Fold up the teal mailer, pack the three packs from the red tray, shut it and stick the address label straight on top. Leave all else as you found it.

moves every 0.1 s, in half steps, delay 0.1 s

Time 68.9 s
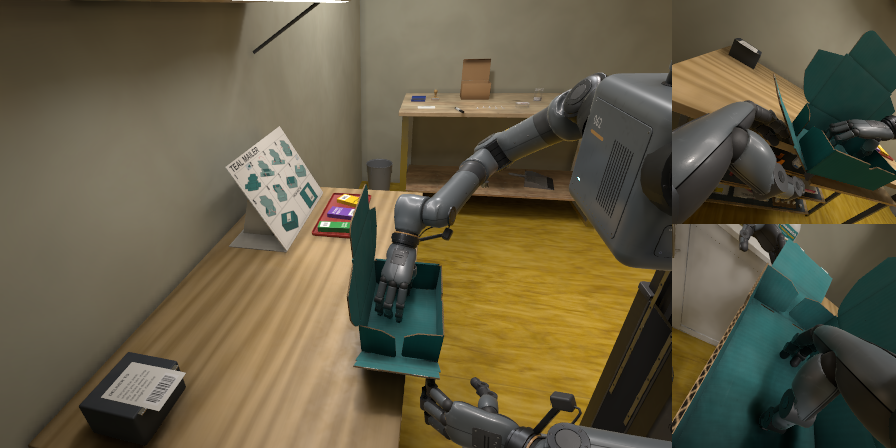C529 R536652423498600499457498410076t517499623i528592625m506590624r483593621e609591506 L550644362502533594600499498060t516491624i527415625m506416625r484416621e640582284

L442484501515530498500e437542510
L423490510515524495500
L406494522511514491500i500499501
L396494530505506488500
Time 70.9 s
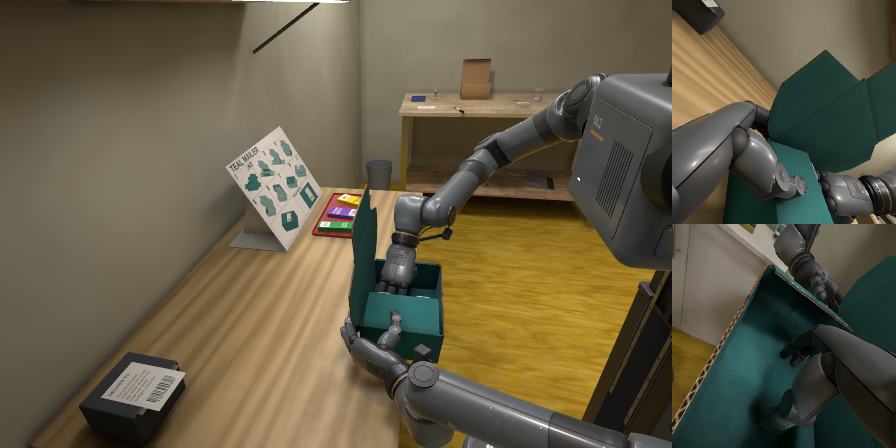C529 R536653423498600499457498410076t517499623i528592625m506590624r483593621e609591506 L518635395519499598597489481060t520491624i527415625m506414625r484414621e603604299

L491518498490498507500t495500499
hold
Lt493498499r500499500
hold
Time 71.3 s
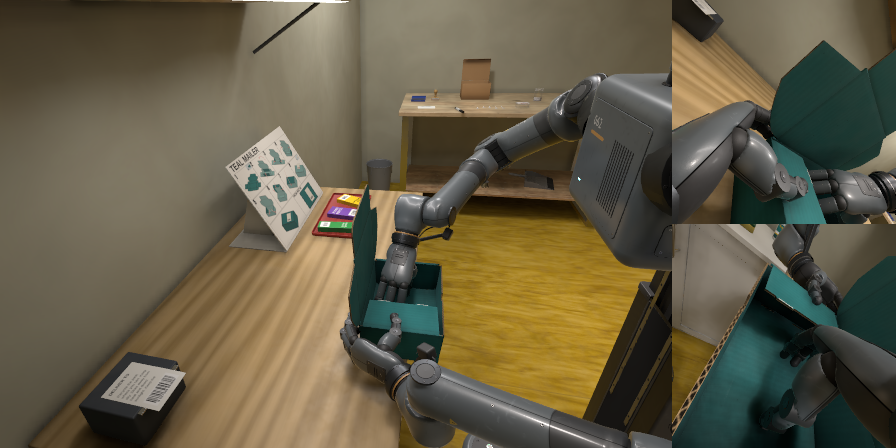C529 R536652423498600499457499410076t517499623i528592625m506590624r483593621e609592506 L518636395518504598598492482061t521493623i527415625m506415625r484416620e603605299

Lt492498500
Lt491498500
hold
Lt491497500
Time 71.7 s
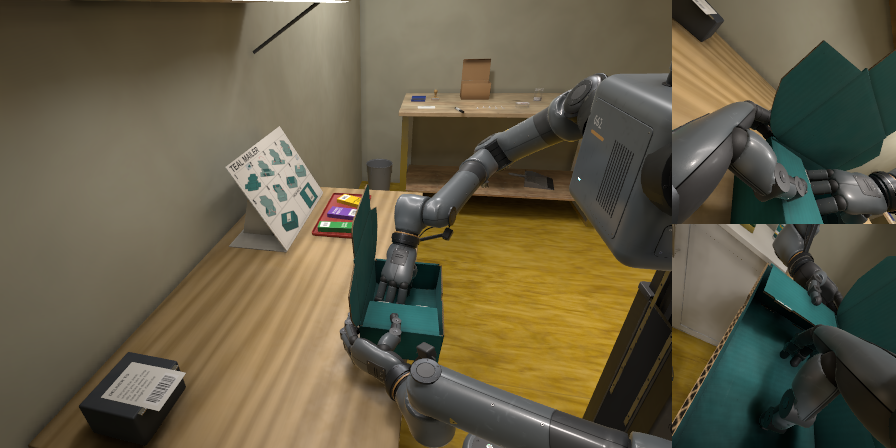C529 R536652423498600499457499410076t517499623i528592625m506590624r483593621e609592506 L518636395518504598598492482061t519492624i527415625m506415625r484415620e603604299

Lt491497499
Lt491497499
R505526507 Lt491497499
R507504507t500501501i500501500m500503501r500501500 L493512499
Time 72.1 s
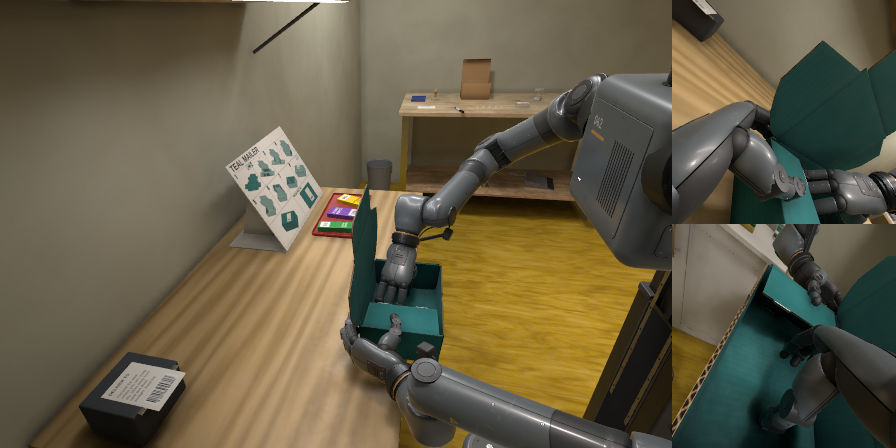C529 R536652423498600499457499410076t517499623i528592625m506591624r483593621e609592506 L518636395518504598598492482060t518492624i527415625m506415625r484415620e603604298

R510470504t500499500i500502500m500504500r500502500 Lt491497499
R506426500t500498500i500502500m500503500
R499398499t500498500m500502500 Lt490495500
R500398497 Lt490494500
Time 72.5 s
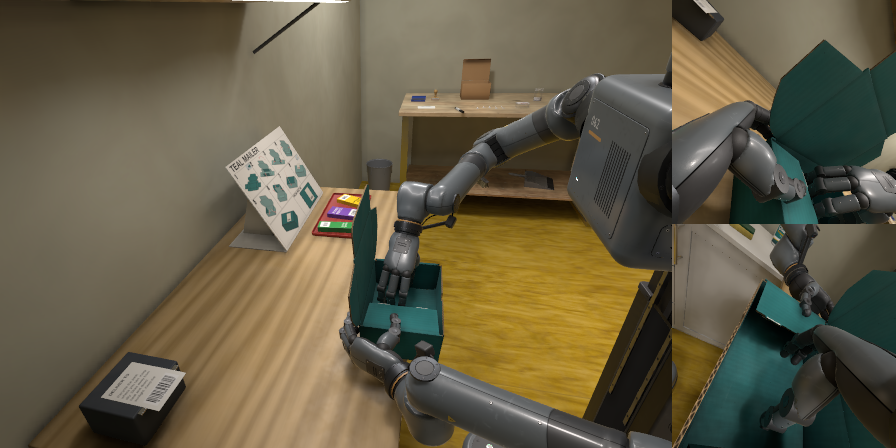C529 R538642424499600500457500410079t516499623i528595625m506595624r483595621e609589509 L517636395518505598598491482062t517493623i527415625m506415625r484415620e603604298

R500414492499498499500t500502500i500499500m500499500r500498500
R501446479497496500500t501512501i500494501m500496500 Lt491494499
R501474463494494500500t500503500i500496500r500496500
R504494449494492500500t500503500i500496500m500495500r500495500 Lt491494499
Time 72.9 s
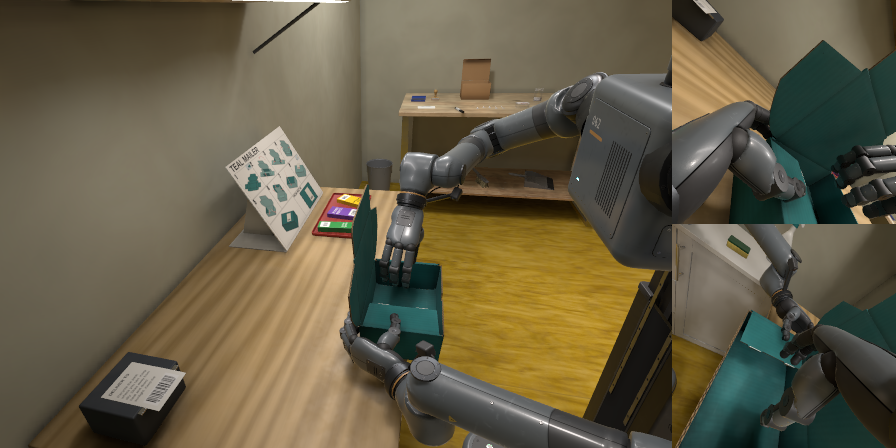C529 R538626421499600499458499409072t517504624i528592625m506593624r483593621e606583511 L517636395518505598598491482061t517493624i527415625m506415625r484415620e603604298

R506502440493490502500t500502499i500498499m500495500r500495500 Lt491494499
R506506440492490503500i500496500m500495500r500495500 Lt492493499
R507508439492492503500t500506500i499493500m500495500r500495500
R506508437492492503500t500505500i499495500m500495500r500495500
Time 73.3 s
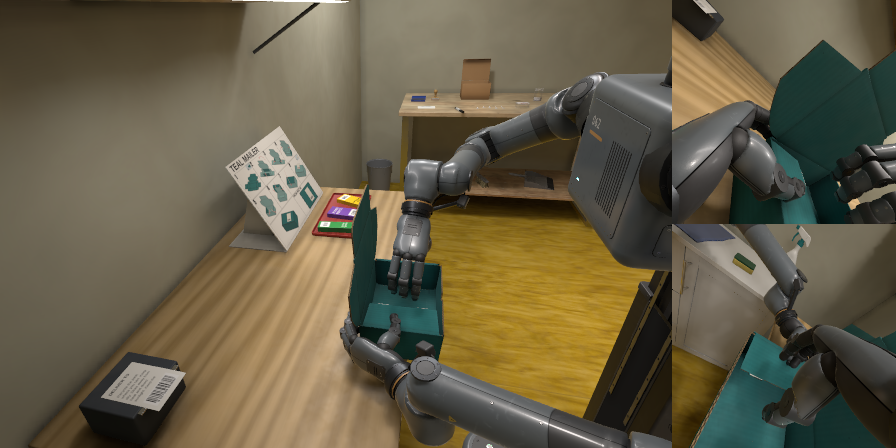C529 R540626408497600494465493407064t517507623i527587625m506587624r484587621e602587506 L517636395518505598598491482061t517492624i527415625m506415625r484415620e603604298

R505506439492490503500t500509500i499492500m500492500r501492500
R505506439493490502500t500504500i500495500m500495500r500495500
R506508437493490502500t500506500i499492500m500493500r501492500
R506506437492490503500t500508500r500495500
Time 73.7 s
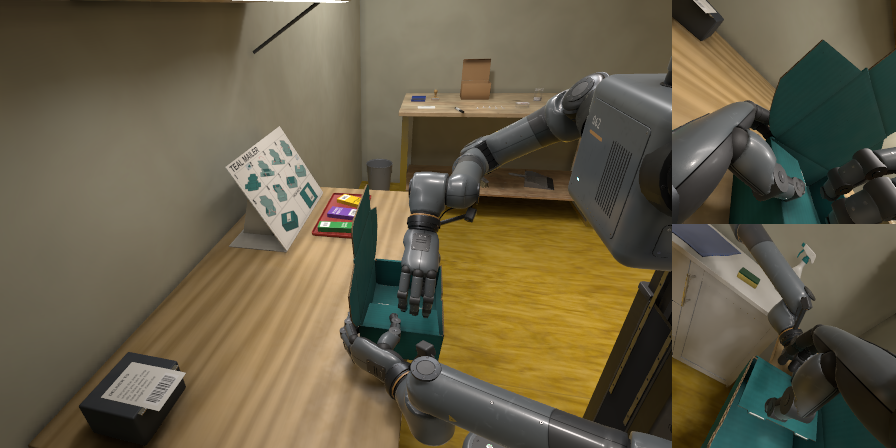C529 R542627395496599488471488405049t517514624i526579625m506580624r484580621e598591499 L518636395518505598598491482060t517492624i527415625m506415625r484415620e603604298

R505506447492492503500t500503500i500495500m500495500r500495500
R500504473t500503500i500496500m500495500r500495500
Rt500503500i500497500m500495500
Rt500508499i500495499m500498500
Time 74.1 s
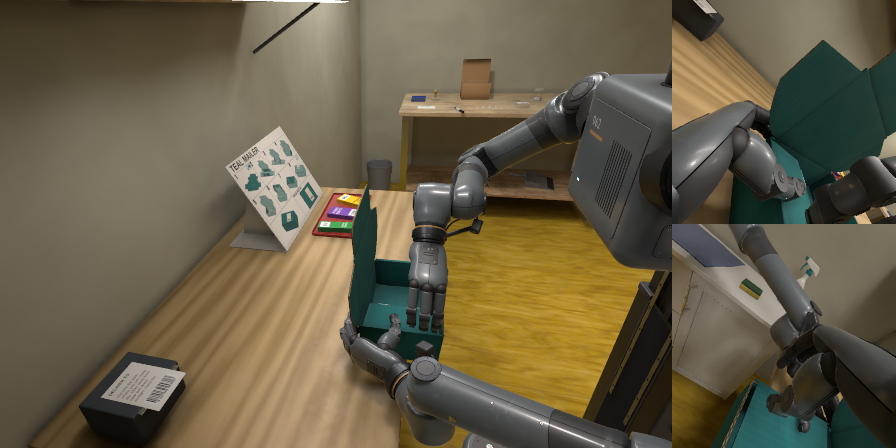C529 R544628385495599484476483404037t517519624i526572625m506573624r485573621e595594493 L518636395518505598598491482060t517492624i527415625m506415625r484415620e603604298

Rt499500500i500499500m500499500
R497502500t500503500i500497500m500498500
Rt500499500i500501500m500499500
R494502500i500501500
Rt500499500
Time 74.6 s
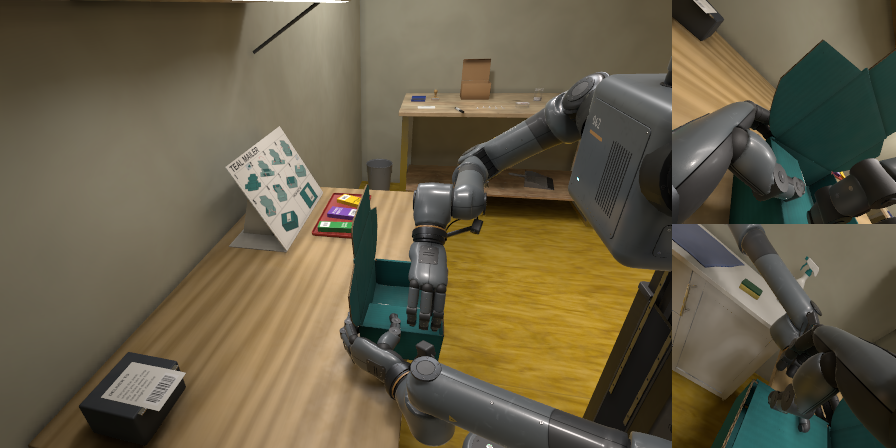C529 R544628386495599483476483404030t517523623i526570624m506571624r485571621e595594493 L518636395518505598598491482060t517492624i527415625m506415625r484415620e603604298

R494502500
Lt491493499
hold
R497504500
R494524500499498499500
R494548500
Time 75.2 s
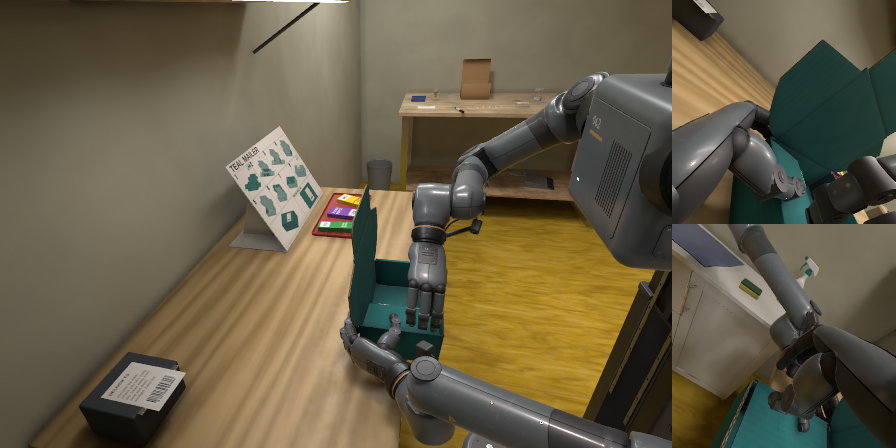C529 R544628386495598483476483404031t517523623i526571625m506571624r485571621e595594493 L518636395518505598598491482060t517491624i527415625m506415625r484415620e603604298

R494560500497498500500 Lt491494499
R493558502497498500500
R496558504497498500500
R496554502497498500500 Lt492495499
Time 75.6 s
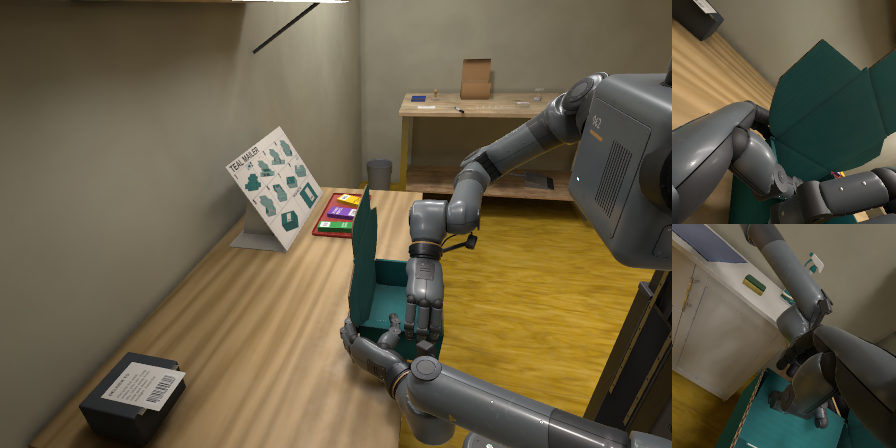C529 R543638386496598482478481404031t517523623i526571625m506571624r485571621e597597492 L518636395518505598598491482059t516490623i527415625m506415625r484415620e603604298

R496552502 L491508495496500504500
R496550502497498500500t500499500i500499500m500499500r500498500 L491500495493498505500
R497534500t500502500r501494500 L493496496493500505500t493496499
Rt500507499i500497499 L496492499493500505500
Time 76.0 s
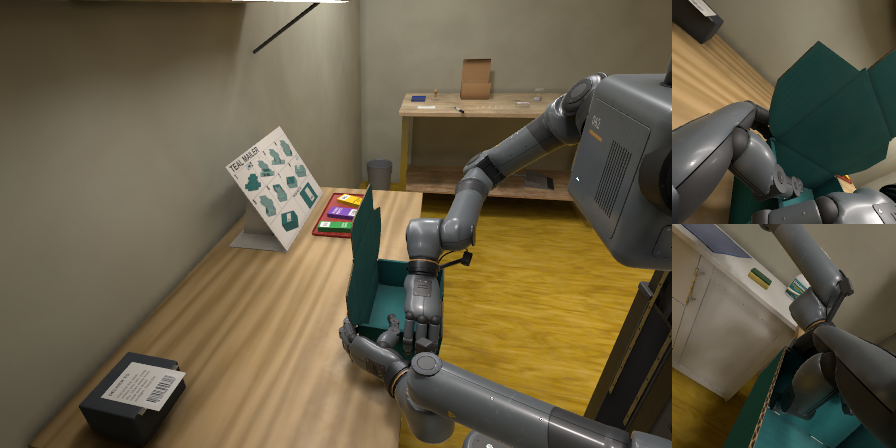C529 R543649386496598480479480404032t517522623i526571625m506571624r485571621e599599491 L517635395517508598598491483058t514489623i527415625m506415625r484415620e601602296

R499500499497500500500m500499499 L496494499493500505500t497498500
Rt501507499i500496499m500498499 L497498497t500499500
R499498499496500502500t501507499 Lt502500501i500501500
R501498499496500502500t501508499i500496500 Lt503501501
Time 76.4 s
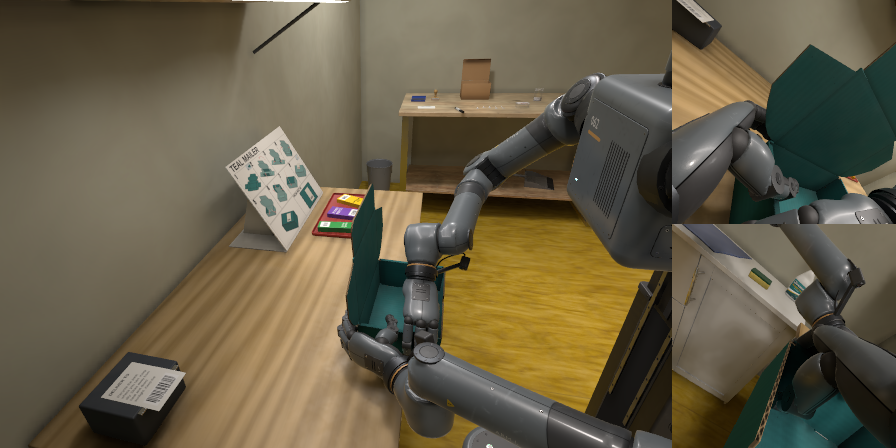C529 R542650386496598479479478405029t517524623i526569624m506569624r486567621e599599491 L516634395517512598598492484056t511488623i527415625m506415625r484415620e599599294

R501500499496500502500t501510498i500495499m500498500r500497499 Lt503502501
R500502500494500500500t501511498 Lt503502500
Rt501513498i500494499m500497500 Lt503502500
Rt501514497 L500500500
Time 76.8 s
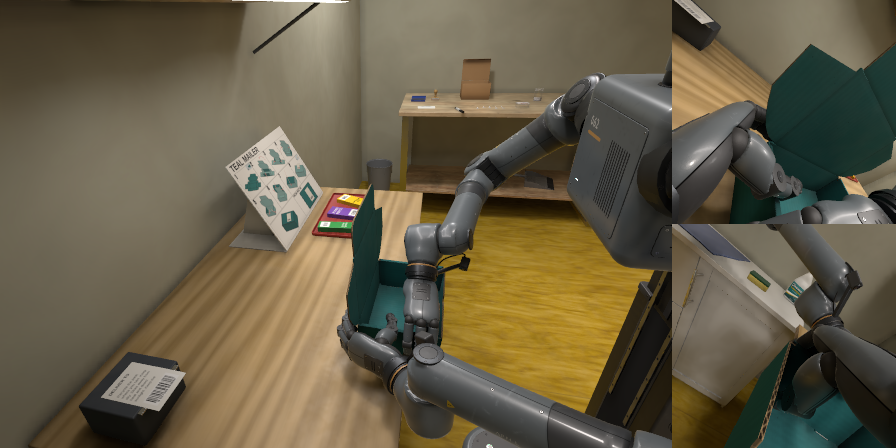C529 R543650385495597476479476405027t517524623i525568624m506568624r486567621e600600492 L516634395517512598598493484058t514489624i527416625m506415625r484415620e600599294

Rt502515497i499493499 Lt502501500
Rm500497499r500497499
Rt502516496i499492498
Rt502518496
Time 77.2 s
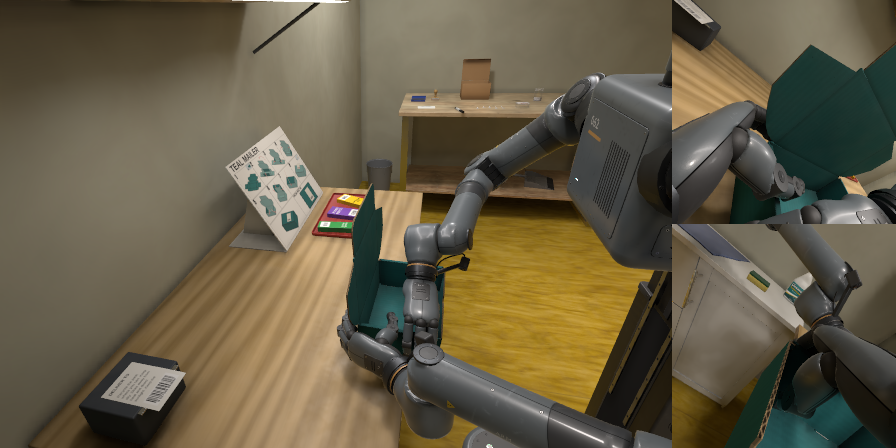C529 R543650386495597476479476405026t516524623i525568624m506567624r486567621e600600492 L516634395517512598598493483059t517491624i527416625m506415625r484415620e600599294

hold
Rt502519495i499491498m500496499r500497499
hold
R500500500t503521494i499488497m500494498r500496499 L504498501
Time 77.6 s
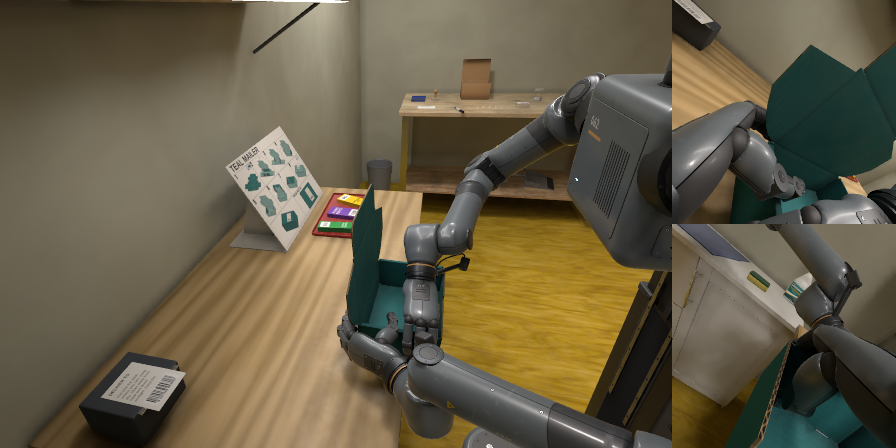C529 R542650385495597476479476405024t516526623i525567624m506567624r486566621e600600492 L516634395517512598598493483059t517491624i527416625m506415625r484415620e600599294

Rt503521494i499488497m500494498
R500500500t503521493i499488497m500494498r500497499 L503498500
Rt503520493i499488497m500494499r500497499
Rt503519493i499488496m500494498r500497499
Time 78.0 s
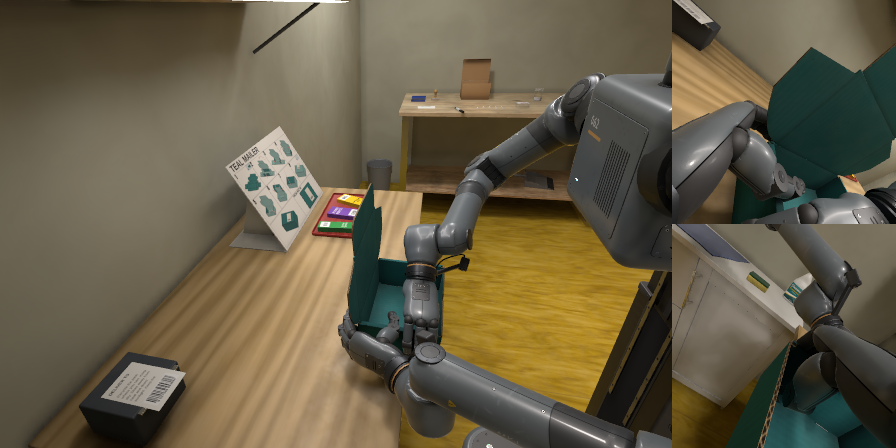C529 R542650385495597475479475405012t517534622i525562624m506562623r486563620e600600492 L517634395517512598598493483059t517491624i527416625m506415625r484415620e600599294

Rt503519493i499488496m500494498
Rt503518493i499488496m500494498
Rt503517493i499488496m500494498r500500501
R500502500501500501500t503519492i499487495m500493498 L503500500
R501502501503500500500t503520492i499486495m500492498r500499500 L503500500501502501500
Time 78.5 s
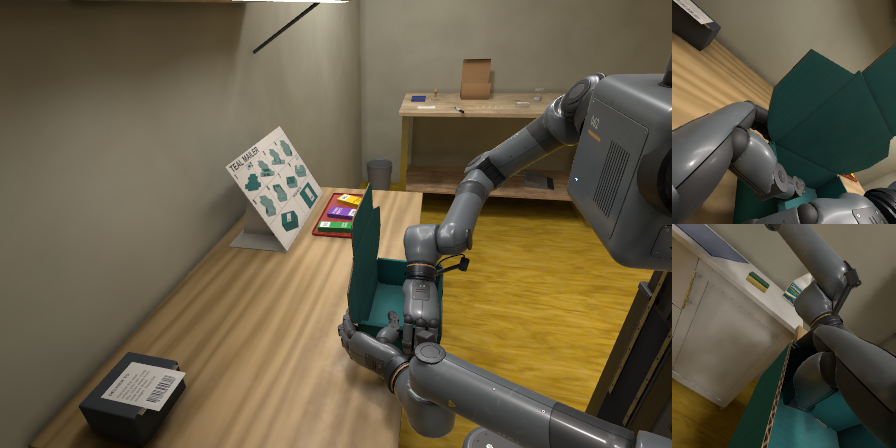C529 R542650385495597475479474406004t517538621i525559623m506559622r486561620e600600492 L517634395517512598598493483059t517491624i527416625m506415625r484415620e600599293

R501502501t502518493i499489496m500493498r500498500
R501502501503500500500t501509497i500494498m500497499r500499500 L500502500500500500500
R500504503504500498500t500500499i500500499m500500499r500501500
Rt500499500i500501500m500501500r500502500 L500500500
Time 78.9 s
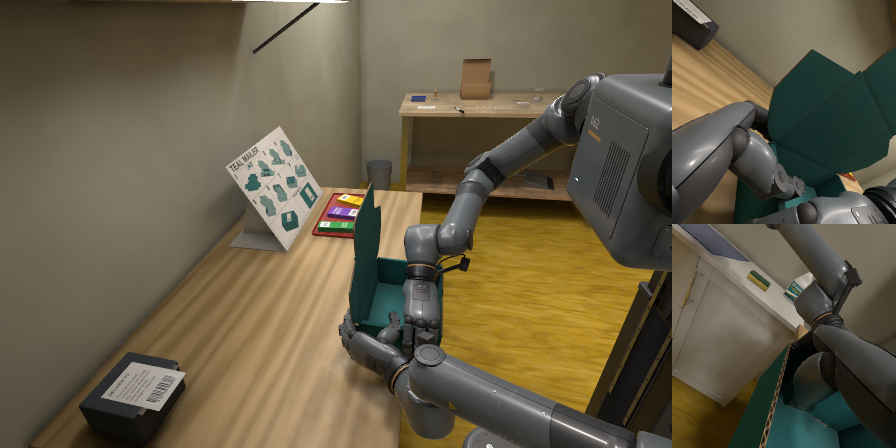C529 R543650386495597477479476405004t517538621i525559623m506559623r486560620e600600492 L517634395518512598598493483059t517491624i527416625m506415625r484415620e601600294

Rt500499500i500502500m500502500r500503500
Rt500496502i500504501m500503501r500500501
R500500500499500501500t501504500i500499500m500500501r500496501
R500500497496500502500t502517495i499491498m500496499
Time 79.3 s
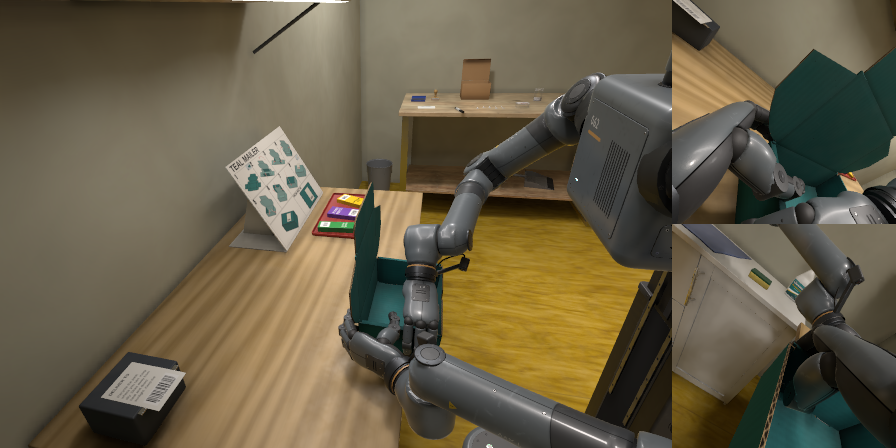C529 R543651386496597478479478405010t516535622i525562624m506562623r486563620e600600491 L517634395518512598598493483059t517491624i527416625m506415625r484415620e601599294

R500500497494500503500t504530486i499483494m500491497
R501500499494500500500t505532483i499482492m500490496r501493497
R501500499494500500500t505531483i498481492m500489496r501492497
hold
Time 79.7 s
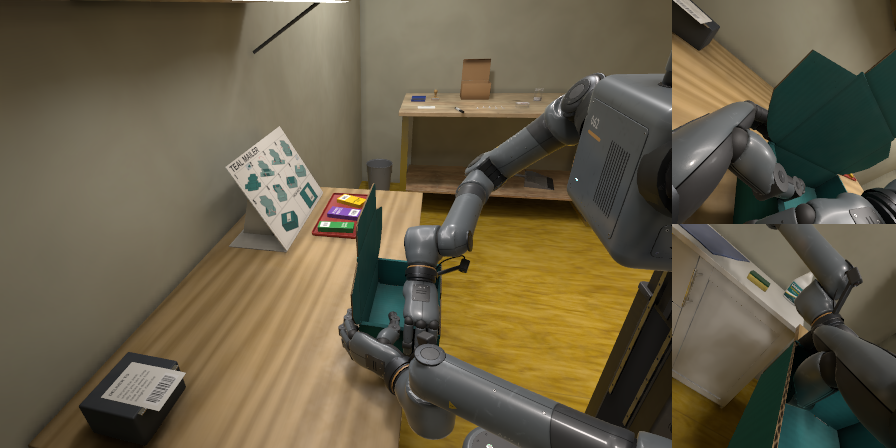C529 R543651386495597475479474406003t517540621i525560623m506560624r486560621e601600492 L517634395518512598598493483059t517491624i527416625m506415625r484415620e601599294

R500500500
hold
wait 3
R503498500
hold
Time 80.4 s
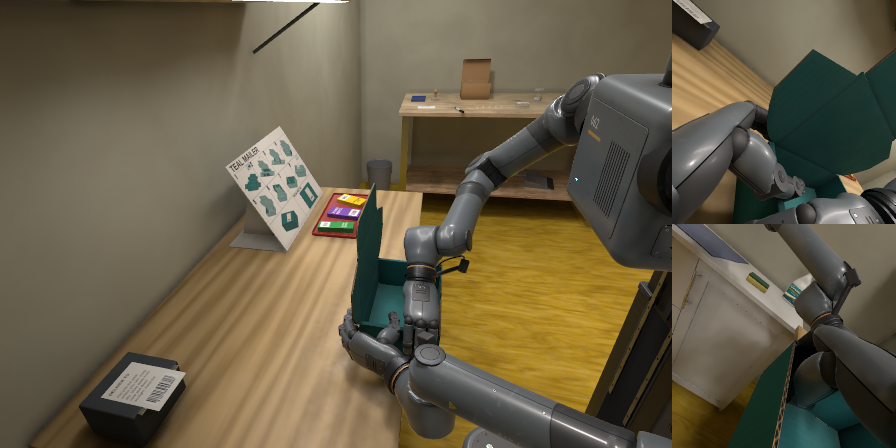C529 R543651385495596474480473406003t517540621i525559624m506559624r486559621e601600492 L517634395518512598598493483059t517491624i527416625m506415625r484415620e601599294

hold
hold
Rt505525488i499485494m500492496r500494498 L501510501
Rt504519492i499488496m500494497r500495498 L501522501
Rt503515494i499491497m500495498 L501526501
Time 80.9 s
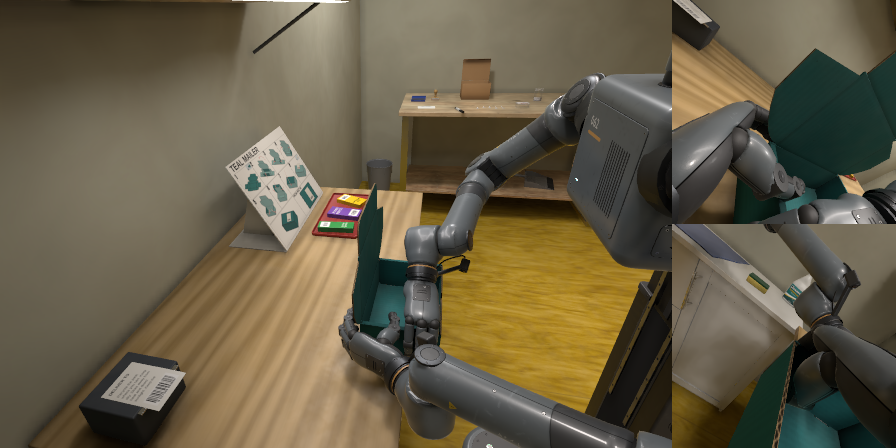C529 R543650385495596474480473406003t517540622i525560624m506559624r486559621e601600492 L517635395518512598598493483059t517491624i527416625m506415625r484415620e601600294

Rt502513495i499492497m500496498r500496498 L500526500t498500500
Rt502511496i499493497 L500522500t494500500
Rt502510497i500494498m500497499r500497499 Lt492500500
Rt502509497i500495498 Lt487498499
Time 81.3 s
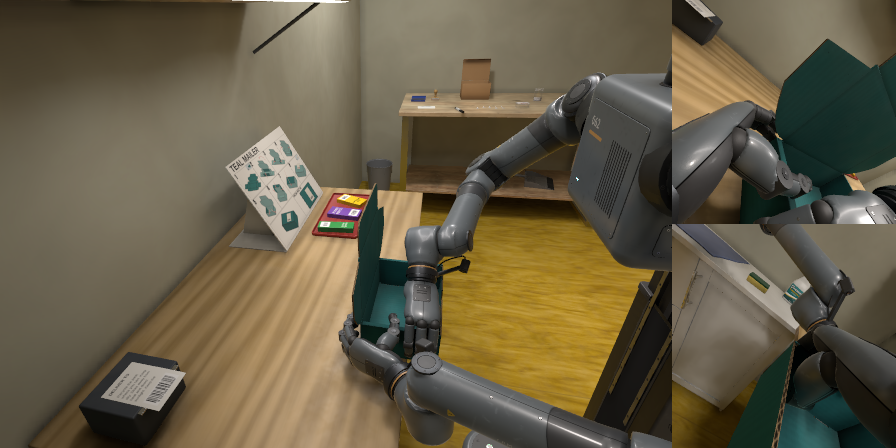C529 R543651385495596474480473406005t517538622i525560624m506559624r486559621e601600492 L517638395518511598598492483061t526493624i527416625m506415625r484415620e601602296

Rt502509497m500498499 Lt485498499
Rt502512496i500494498m500497499 L503508500t484497499
Rt504524489i499487495m500493497r500495498 L501486499500502503500t483497499e497490492
Rt505533482i498481492m500490495r500493497 L501464496500506503500
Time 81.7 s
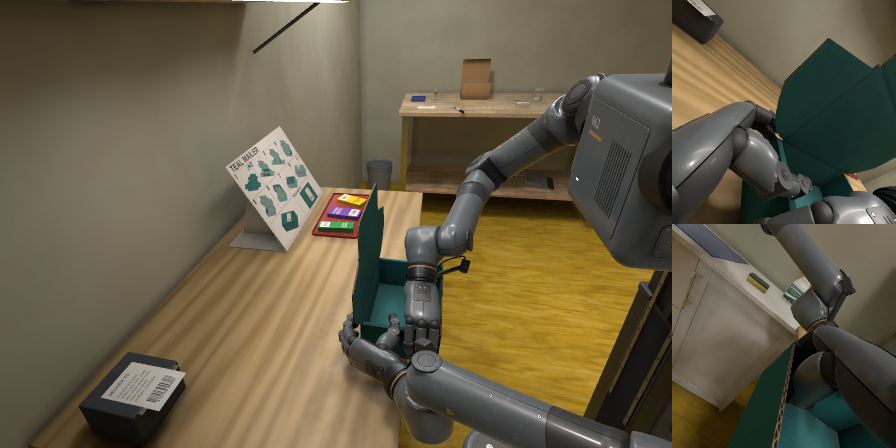C529 R543651385495596474479473406005t517538622i525560624m506560624r486559621e601600492 L517637395518512598598491483061t524493624i527416625m506415625r484415620e600601296

L497462486t487498499
Ri498480492m500489495 L492470473502504504500
L488480448t505501501
Ri498480491 L480486422501500501500t509502501
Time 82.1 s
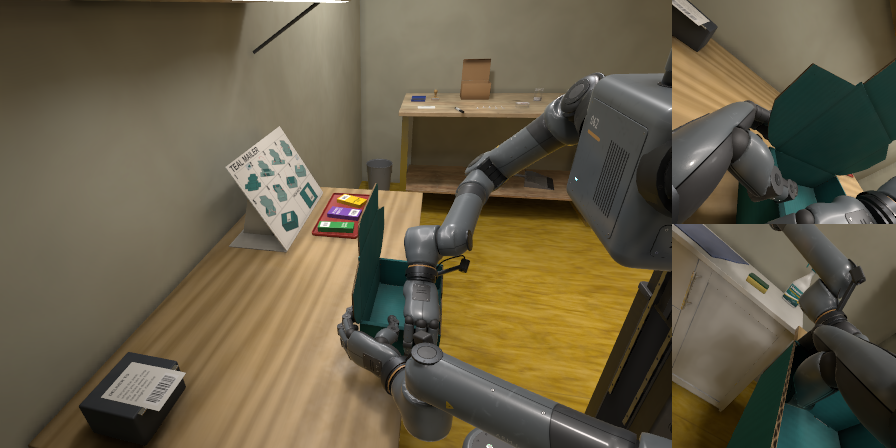C529 R543650385495596474479473406003t517539622i525559624m506559624r486559621e601600492 L516631392521513597598492480058t507490623i527416625m506415625r484415620e599597292

Rt506532483 L476490410e518488487
R497500503 L476490408e511486485
R481500512499498501500 L475492409e507488490
R463500523499496501500 L475498418t501498500i500502500m500502500r500503500e500494494
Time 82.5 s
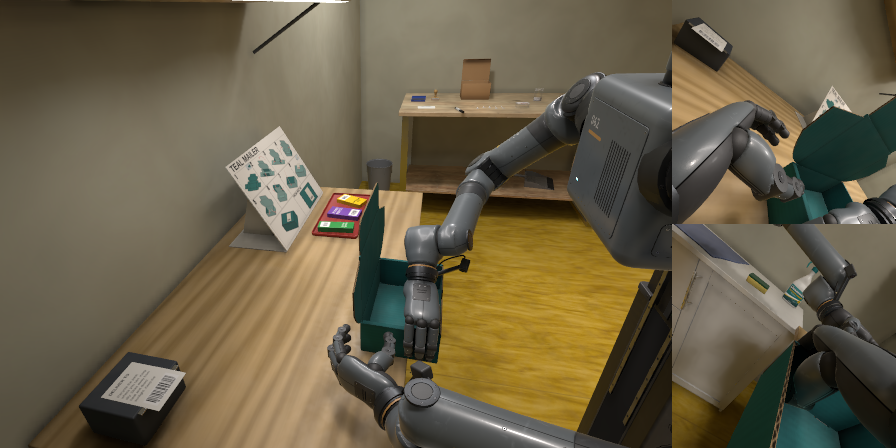C529 R543650385495596474480473406003t517539622i525559624m506559624r486559621e601600492 L512628374521512597598493480060t516491624i527416625m506415625r484415620e603594289

R456500527497494500500 L467498462t501493500i500504500
R453500527499494499500 L456500506t500498500i500502500m500502500
R452500529500494500500r500497499 L452500532t500496500i500503500m500502500r500503500
R453500527499494501500 L452500535t501485498i499509499m500506499r500505500
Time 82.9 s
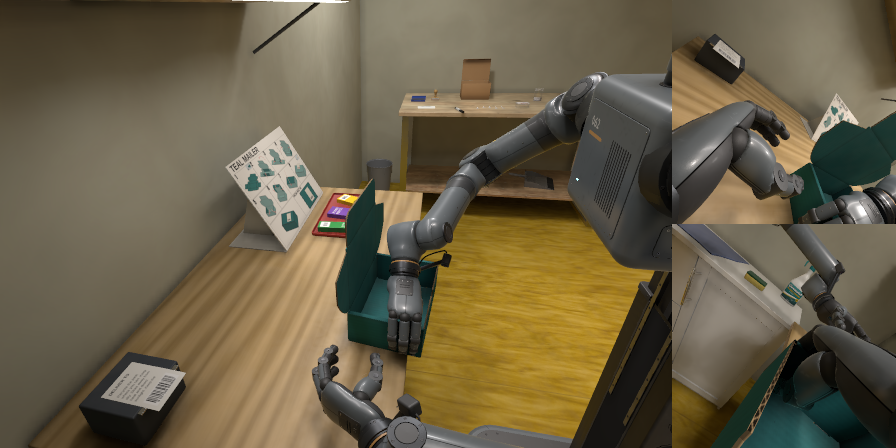C529 R534650390496596474483473405003t518539622i525560624m506557623r487556620e595595492 L505628364521512597598493479053t517487624i527418625m506417625r484417621e600594289

R454500529497494500500 L453500533t500497500i500504500m500505500
R456500527497494500500 L453500530t500492499i500506500m500504500r500505500
R454498526497494503500 L453498530t499502501i500501501r500502500
R457500523497494503500 L457500529t500497500i500502500m500501500r500502500
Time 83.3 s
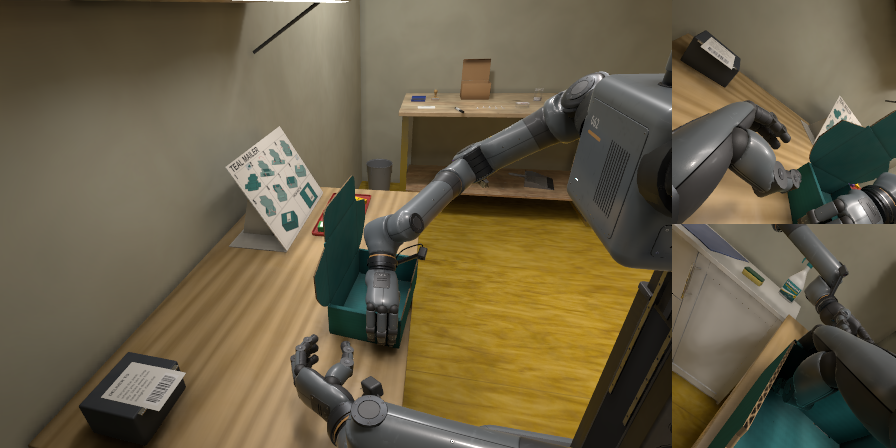C529 R524651397497596474486474405003t518539622i525560624m506557623r487556620e591592491 L495628371522512597598493479041t517480623i526424624m506422625r485422621e590597295

R474500517497496500500 L472500518t500503500i500499500m500502500
Lt500502500
Rt503533482i498479490m500492496
hold
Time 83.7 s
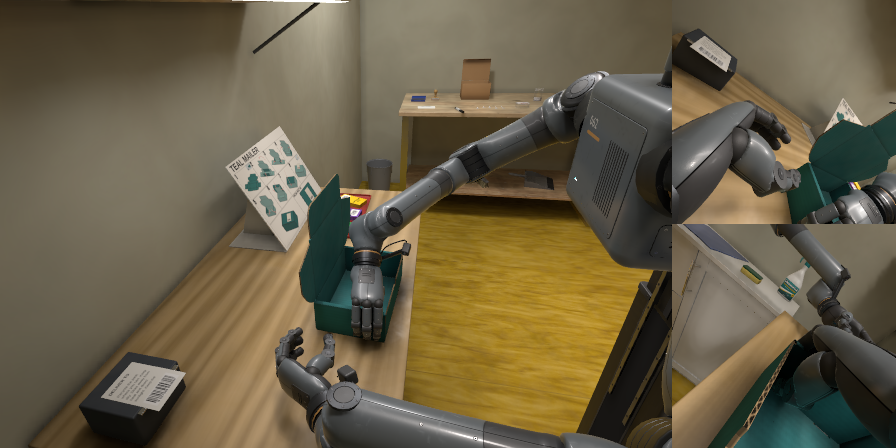C529 R518650400498596473489473404003t518539622i525560624m506557623r487556620e588591488 L488628375522512597598493479039t517480623i526425625m506424624r485424621e584597299

hold
hold
R497502500
hold
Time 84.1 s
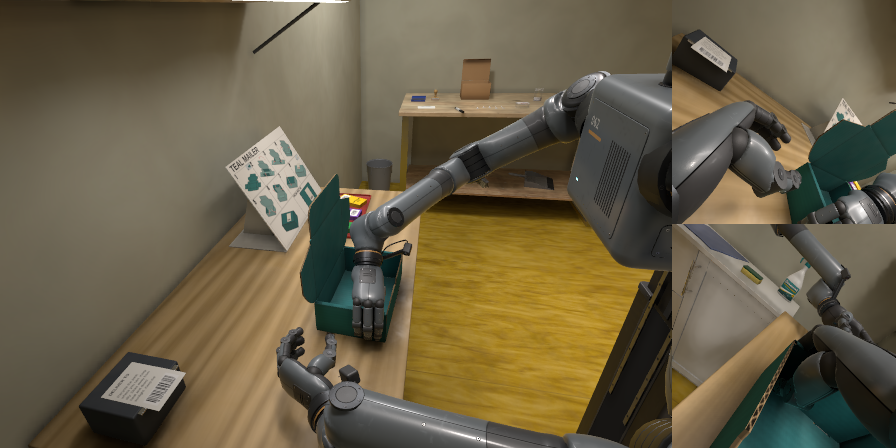C529 R518650400498596473489473404003t518539622i525560624m506558623r487556620e588591488 L489628375521512597598493479040t517481623i526425625m506425624r485424621e584597299

hold
hold
Rr500499500 B504500500
B516500500
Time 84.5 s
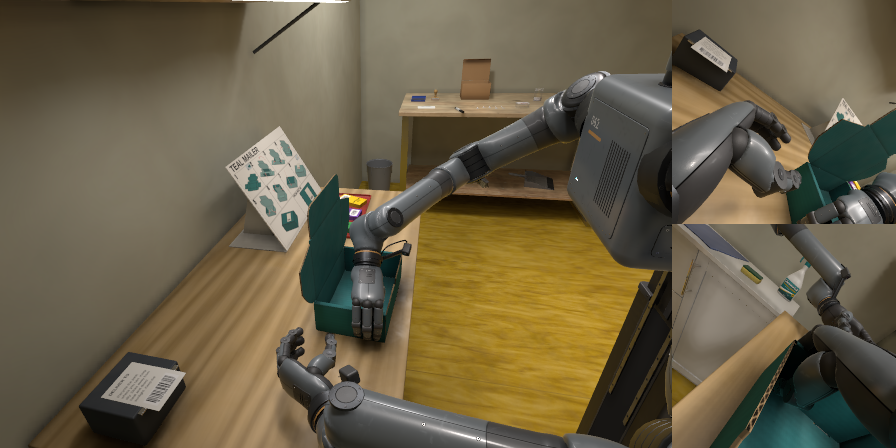C529 R518650400498596474489473404003t518539622i525560624m506558623r487556620e588591488 L489628375521512597598493480040t517481623i526425625m506425624r485424621e584597299

B531500500
B543500500
B547500499
B543500499
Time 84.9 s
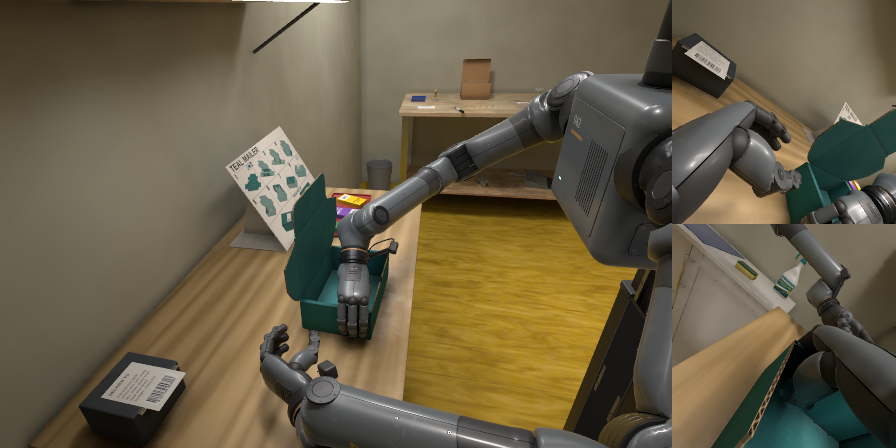C529 R508650402497596473489473404003t518539622i525560624m506558624r487556621e577591491 L478627377521512597598493480040t517481623i526425625m506425624r485424621e573597301

B530500500
B514500500
hold
R514496497t503532483i498478490m500491496r500498499
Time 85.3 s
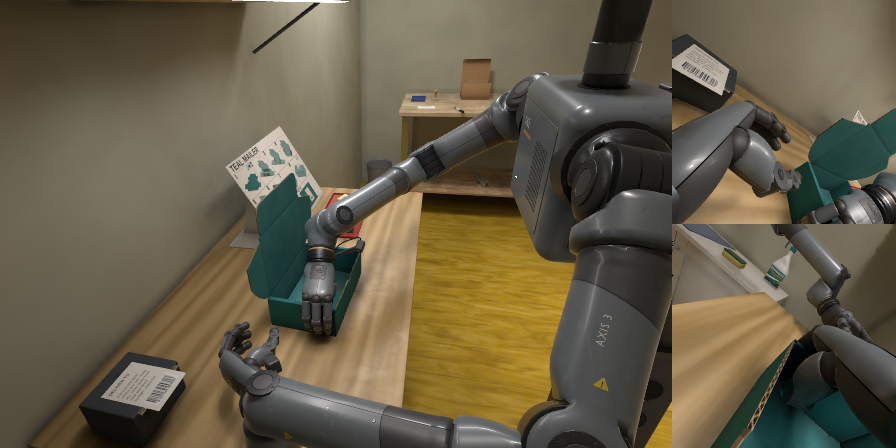C529 R492651406498596474488474404003t518539622i525560624m506558623r487556621e563591494 L463629381522512597598492479040t517481623i526425625m506425624r485424621e560597304

hold
hold
hold
hold
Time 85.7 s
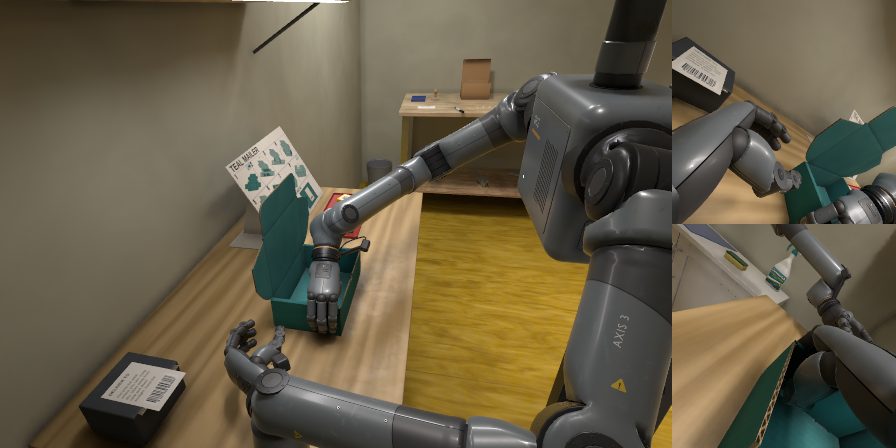C529 R494650405497596473489473404003t517539622i525560624m506558624r487557621e564592494 L465628380521512597598493479040t517481623i526425625m506425624r485424621e560597304

hold
hold
hold
R497500500500500500500t502526487i499482492m500492496
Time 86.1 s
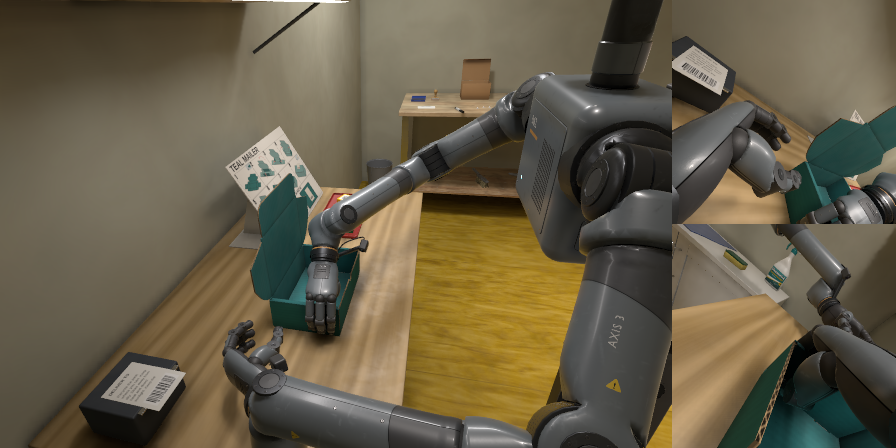C529 R494650405497596473489473404003t517539622i525560624m506558624r487557621e564591494 L465628380521512597598493479040t517481623i526425625m506425624r485424621e560597304

R497500497t501511497i500493498m500497499r500499500
Rt500499500i500501500m500501500r500501500
R503496494
R501484496i500501500m500501500r500501500
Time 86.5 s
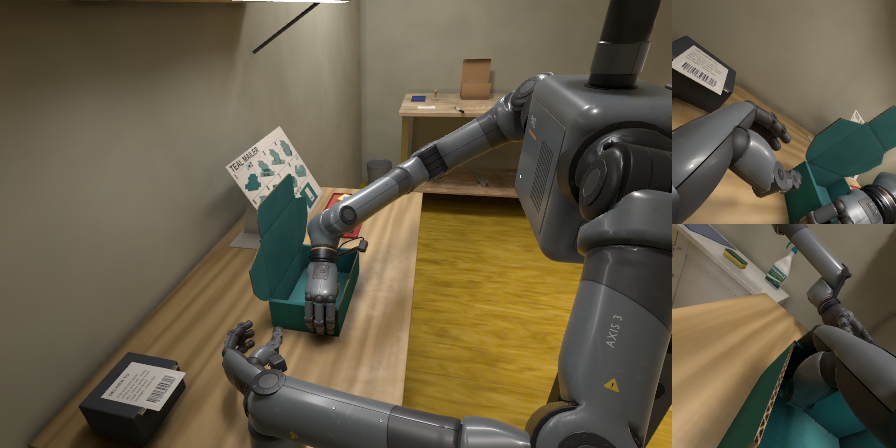C529 R493651405498597474488474404004t517538622i525560624m506559624r486558621e563591493 L464628381521512597598493479040t517481623i526425625m506425624r485424621e560597304

R500470497
R499444499t500498500i500502500m500503500r500503500
R500420500t500495500i500504500m500504500r500505500
R500406500t500487501i501510500m500509500r499510500
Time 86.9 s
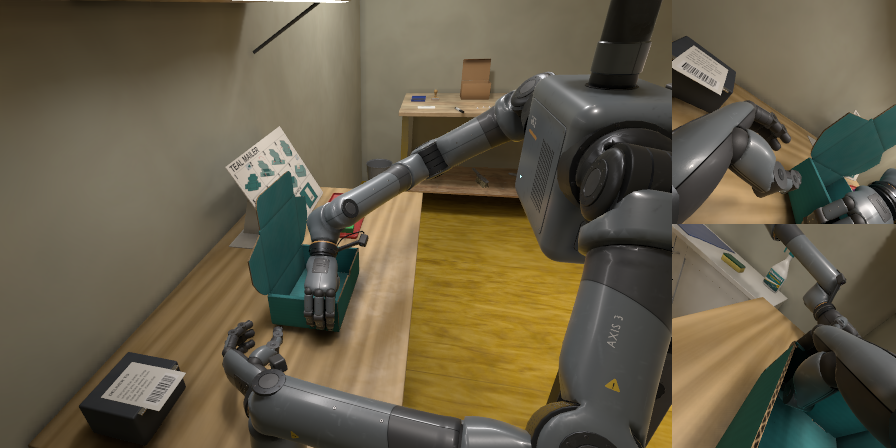C529 R494644404497596474489473404008t517536622i525562624m506561624r486559621e563589495 L464628380521512597598493479040t517481623i526425625m506425624r485424621e560597304

R501412501t500485501i501512500m500511500r499510500
R501444499t500489501i501508500r499509500
Ri500502500
hold
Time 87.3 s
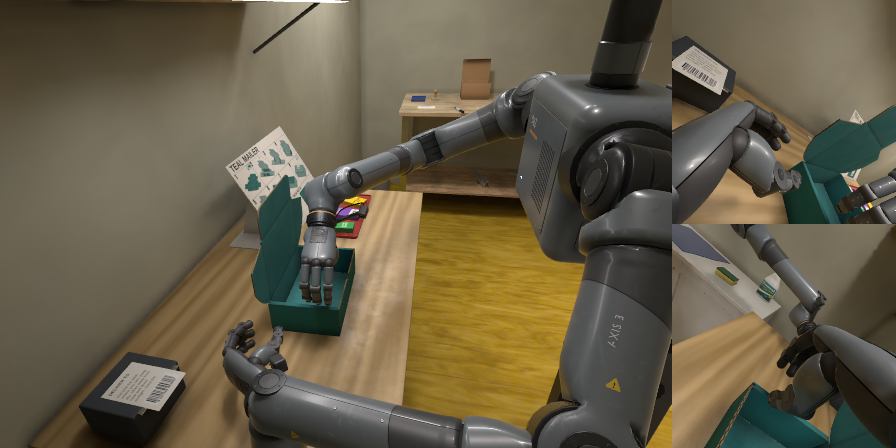C529 R494627404497596474489473404034t517522623i526574624m506572624r485571621e562584499 L465628380521512597598493479040t517481623i526425625m506425624r485424621e560597304

hold
R498502531506508497500t500498500i500502500m500502500r500503500e506486520 L467498518506500503500
R497504562511516497500t500497500m500503500 L433498534512498505500
R492506577514518497500t500492500i501507500m500508500r499508500 L418498544513498507500
